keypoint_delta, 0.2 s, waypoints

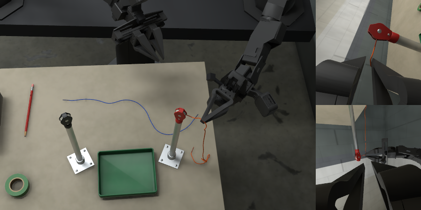R 42 898 587, 55 10 -83, 81 16 56, 14. L 149 886 411, -61 3 -79, -4 100 7, 12. Camera 1178, 4 89 45, 100 -4 0

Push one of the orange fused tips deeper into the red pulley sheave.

R500500500 L492500510499497500499497501
